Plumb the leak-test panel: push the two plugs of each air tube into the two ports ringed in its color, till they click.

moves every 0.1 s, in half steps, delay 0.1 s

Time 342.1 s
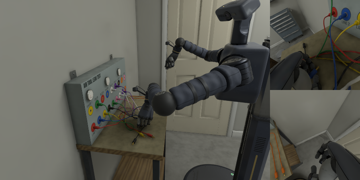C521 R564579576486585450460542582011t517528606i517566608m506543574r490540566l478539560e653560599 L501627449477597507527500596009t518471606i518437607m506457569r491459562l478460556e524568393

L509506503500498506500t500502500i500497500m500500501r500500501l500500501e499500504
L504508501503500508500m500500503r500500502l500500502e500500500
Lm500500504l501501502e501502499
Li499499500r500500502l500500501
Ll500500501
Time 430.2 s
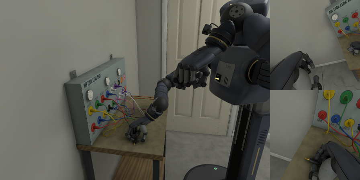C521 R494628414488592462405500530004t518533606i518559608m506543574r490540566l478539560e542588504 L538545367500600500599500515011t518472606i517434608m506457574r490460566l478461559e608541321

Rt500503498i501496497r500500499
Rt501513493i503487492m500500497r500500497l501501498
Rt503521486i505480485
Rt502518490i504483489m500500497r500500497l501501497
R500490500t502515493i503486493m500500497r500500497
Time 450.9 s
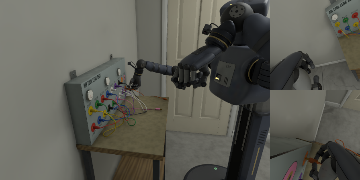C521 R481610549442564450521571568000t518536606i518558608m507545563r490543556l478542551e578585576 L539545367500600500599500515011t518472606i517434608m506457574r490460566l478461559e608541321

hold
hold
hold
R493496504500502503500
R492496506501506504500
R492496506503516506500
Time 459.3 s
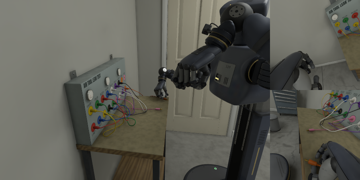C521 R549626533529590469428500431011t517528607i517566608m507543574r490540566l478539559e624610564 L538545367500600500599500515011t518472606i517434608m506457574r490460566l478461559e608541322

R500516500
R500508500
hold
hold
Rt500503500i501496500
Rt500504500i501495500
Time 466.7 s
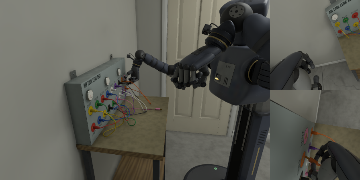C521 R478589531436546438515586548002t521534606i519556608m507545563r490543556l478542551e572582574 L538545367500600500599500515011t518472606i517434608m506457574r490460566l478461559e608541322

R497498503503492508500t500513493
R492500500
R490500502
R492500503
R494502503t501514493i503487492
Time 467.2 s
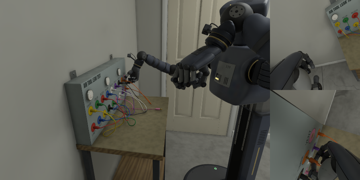C521 R477588531438543434505586551001t520534606i519557608m507545563r490543556l478542551e572582575 L538545367500600500599500515011t518472606i517434608m506457574r490460566l478461559e608541322

R494502503t501516491i503485490
Rt502519489i504482488
Rt503522487i505480485
Rt503524485i505478483
R494500503t503526482i506476480
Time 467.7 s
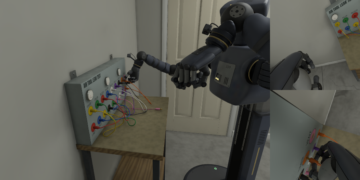C521 R477588531437542435505586551001t519535605i519557608m507545563r490543556l478542551e572582574 L539545367500600500599500515011t518472606i517434608m506457574r490460566l478461559e608541322

R494498506499502501500
R496496507
R494494509501504501500
R494494511501506501500
R493492510499516501500
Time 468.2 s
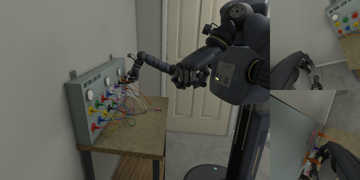C521 R477588532436542436506586551000t519536605i518557608m507545563r490543556l478542551e573582575 L538545367500600500599500515011t518472606i517434608m506457574r490460566l478461559e608541321

R490492507497528500500
R487492507500532500500
R480490509501528501500
R479490510500516500500
R478490512500504500500t504526481i507472478
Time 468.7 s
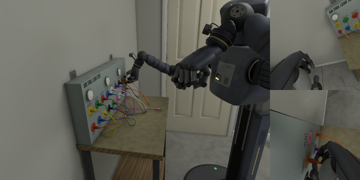C521 R475587533424542450517586548000t517536605i518558609m507545563r490543556l478542551e569583572 L539545367500600500599500515011t518472606i517434608m506457574r490460566l478461559e608541322

R479494507499498499500
R480492506
R482492507
R482494507
R480494509
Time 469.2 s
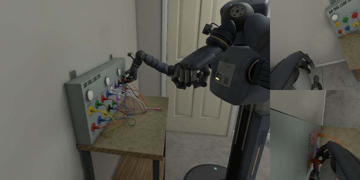C521 R473586533425543450518586547000t515538605i518559609m507545563r490543556l478542551e568582571 L539545367500600500599500515011t518472606i517434608m506457574r490460566l478461559e608541322

R477494509
hold
R479494510
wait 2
R482494510
hold
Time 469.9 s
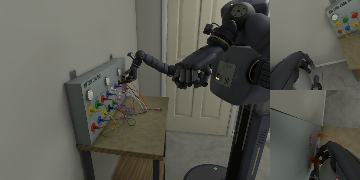C521 R472586533425543450518586547000t514538604i518560609m507545563r490543556l478542551e567582571 L539545367499600500599500515011t518472606i517434608m506457574r490460566l478461559e608541322

R479494510
R476492510
R475494512
R475496512
R475496512
hold
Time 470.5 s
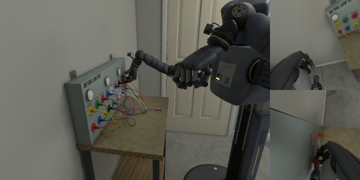C521 R472586533425543450518586547000t513539604i518560609m507545563r490543556l478542551e567582570 L539544367499600500599501515011t518472606i517434608m506457574r490460566l478461559e608541322

hold
R494498506500496500500t508521486i507472480m500500501
R516498501500490500500t506510494i503483490m500499505r500499502l500500502
R520498500500490500500t504497501i501499497m500498508r500498505l501497505
R520498497500492500500t502492502i499505499m500500506r500498506l501497508
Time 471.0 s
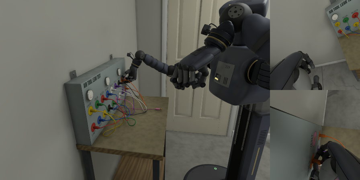C521 R472587534427543446516586548000t516536605i520559609m507544567r490542558l478541553e569582572 L537545367500600500599500515011t518472606i517434608m506457574r490460566l478461559e608541321

R521498495500490500500t501492501i497506498m499501505r500499505l501498506
R521500495500488500500t500493501i498506500m499500505e517492517
R513502498500490500500t500498500i499503500m500500502r500500502l500500502e513492513
Ri500500501m500500502r500500502l500500501
Ri500499500m500500501
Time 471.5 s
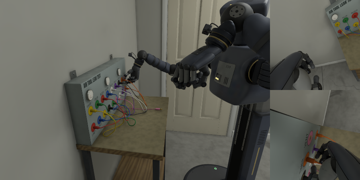C521 R477587533432543441511586549011t517529607i517566608m506544573r490541564l478539560e572581575 L538545367500600500599500515011t518472606i517434608m506457574r490460566l478461559e608541321

Rt500501500
Rr500499501
R500500500i500499500
Rt500504500i501495500r500499501
hold
Rt500504500i501495500
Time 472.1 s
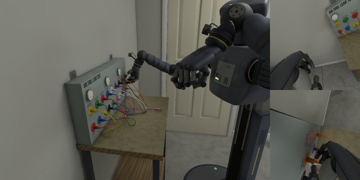C521 R477587533432543441512586549007t517531607i518563608m506544574r490540566l478539560e572581575 L538545367500600500599500515011t518472606i517434608m506457574r490460566l478461559e609541321

Ri500495500
Rt500502500i500495500
Rt500502500i499500500
Rt500503499i500501499
Rt500503497i501494497m500500499
Rt502514491i504483490m500500497r500501498l501500498
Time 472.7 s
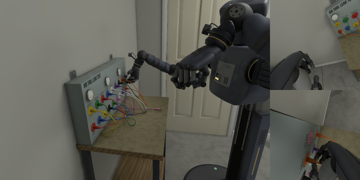C521 R477587533432543441512586549000t517536606i518558608m506544574r490540566l478539560e572581575 L538545367500600500599500515011t518472606i517434608m506457574r490460566l478461559e608541321

Rt504522484i506476482r500500497
R496498501499506499500t504524483i506476481m500500497l501500497
R492498503499514499500t503521486i505478484m500500497r500500497
R484496504499520499500t502517490i504481488m500500497r500500497l501500497
R479496505499518496500t503519488i505478485m500500497
R475494506500514494500t505521486i506476481m500500497r500500497l500500498
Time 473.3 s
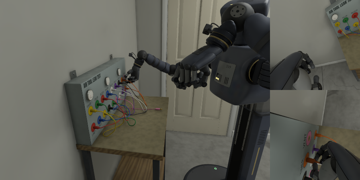C521 R476587533427544447518586547000t516537605i518558609m506544569r490540561l479539556e569582573 L539545367500600500599500515011t518472606i517434608m506457574r490460566l478461559e608541322

R472494509499508496500t506523483i507474479m500500497l500500498
R469494509499504499500t506525482i507472478m500500497r500501497l500500498
R465494510m500500497l500501498
R466494512r500501498
R469496509
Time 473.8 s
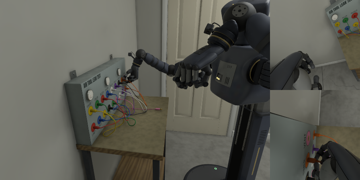C521 R475586533426547451524586545000t512540603i518561609m506544564r490541558l479540553e566581570 L540544367499600500599501515011t518472606i517434608m506457574r490460566l478461559e608541322

R476498507t509522485m500501499r500501499l500501499
hold
hold
R480496506r499501499l500501499
R480494506
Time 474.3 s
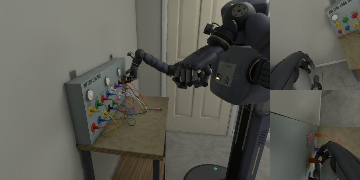C521 R474586533426547451524586545000t511540603i518562609m506545563r490542557l478541551e566581570 L539544367499600500599501515011t518472606i517434608m506457574r490460566l478461559e608541321

R477494506
R475492506
R473494507
R473496507
hold
hold
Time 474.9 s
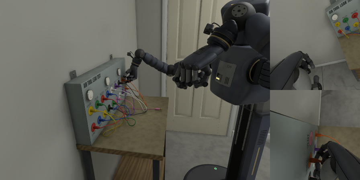C521 R474586533427547451524586545000t511541603i518562609m506545563r490542556l478542551e566581570 L539544367499600500599501515011t518472606i517434608m506457574r490460566l478461559e608541321

R483498506t510518488i507471480m500500501l500500501
R492500503500500500500t508507498i504482490m500499505r500500502
R497500500t506494503i501497497m500498508r500498507l501498505
R501498499t505489503i500504499m500500506r501498509l501497507
R510492504t504488502i499505499m500501504l501498506
R524486510501496499500t502491501i499505500m500501503r500500505l501499504
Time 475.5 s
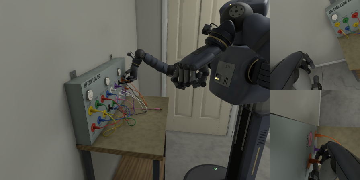C521 R474586533426547451524586545006t516533606i518564608m506544570r490540563l478539557e567581571 L538545367500600500599500515011t518472606i517434608m506457574r490460566l478461559e608541321

R551484511503486497500t501497500
R574482508506474497500t500501500i500500501m500500502r500500501l500500501
R593486496513458496500i500499500
R603492480518442496500m500499501
R601498468520434497500m500499501e557464542
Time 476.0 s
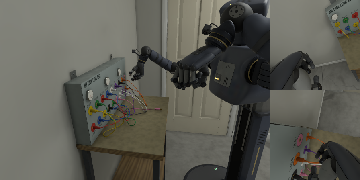C521 R493582534441552438514582556012t517528606i517566608m506544573r490540567l479539559e580575582 L538545367500600500599500515011t518472606i517434608m506457574r490460566l478461559e609541321

R591504461520432500500
R576508459518430501500
R563510461520430503500
R549510464520432505500
R538512467517432508500
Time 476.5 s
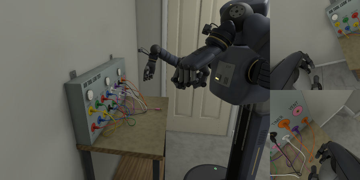C521 R516584523485565426472569567011t517529606i517566608m506543574r490540567l479539559e588570587 L538545367500600500599500515011t518472606i517434608m506457574r490460566l478461559e608541321

R531514468516432513500
R525516469514432514500
R519516469513432515500
R512516470510434515500
R510516470507434518500
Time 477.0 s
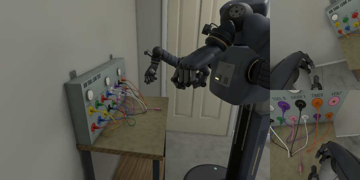C521 R525589515521576439427554542011t517529606i517566608m506543574r490540567l479539559e586572586 L538545367500600500599500515011t518472606i517434608m506457574r490460566l478461559e608541321

R507516470506432520500
R505518472503432520500
R501518473499434521500
R498520473497434520500
R498520473495432520500
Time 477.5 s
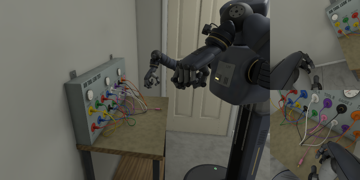C521 R527594508539583461408538489011t517529606i517566608m506543574r490540567l479539559e582578582 L538545367500600500599500515011t518472606i517434608m506457574r490460566l478461559e608541321

R497520472492432520500
R498522473490434519500
R498524473489434517500
R497526472487432516500
R497530472485432513500
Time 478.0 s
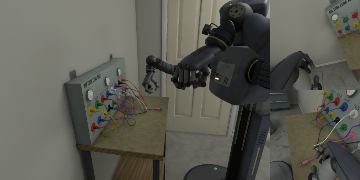C521 R526600501544588480429520432011t517529606i517566608m506543574r490540567l479539559e576586574 L538545367500600500599500515011t518472606i517434608m506457574r490460566l478461559e608541321

R498534473483434512500
R498542473483436509500
R498548476483440506500
R500550483487456504500
R500544489493474504500
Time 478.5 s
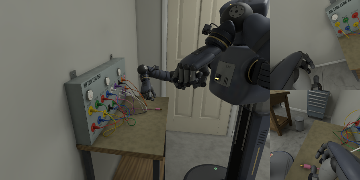C521 R526611494545589492479502402011t517529606i517566608m506543574r490540567l479539559e569594563 L538545367500600500599500515011t518472606i517434608m506457574r490460566l478461559e608541321

R501526496
R501510501500498500500
R500502503500500500500
hold
R500500500
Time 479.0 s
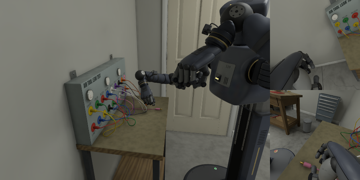C521 R526616494544589494486500401011t517529606i517566608m506543574r490540567l479539559e569596561 L538545367500600500599500515011t518472606i517434608m506457574r490460566l478461559e608541321

R507508498
R514518497
R518530498500498503500
R518538498
R513536498
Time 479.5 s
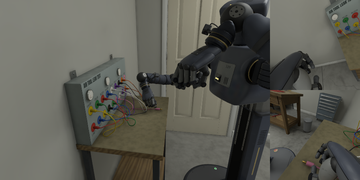C521 R529623493543590494487500401011t517529606i517566608m506543574r490540567l479539559e573598562 L538545367500600500599500515011t518472606i517434608m506457574r490460566l478461559e608541321

R507530498
R501522499
R501514499
R500506500
hold
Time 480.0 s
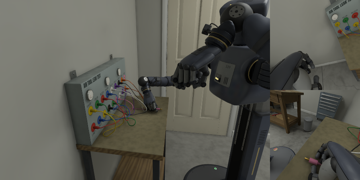C521 R530628493543590494487500401011t518529606i517566608m506543574r490540567l479539559e574599562 L538545367500600500599500515011t518472606i517434608m506457574r490460566l478461559e608541321

hold
Ri500499500
R501502501t500503500i501496500
Rt500504500i501495500
hold
R500502500i500495500
Rt499502500i500495500
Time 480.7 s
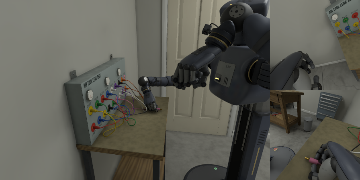C521 R530628493543590494487500401005t518532606i518561608m506543574r490540567l479539559e574599562 L538545367500600500599500515011t518472606i517434608m506457574r490460566l478461559e608541321

Rt499502500
Rt500499500i500499500
Rt501508496i502492495m500500499r500500498l500500499
Rt502518490i504484489m500500497r500500497l501500497
Rt503524485i505479484
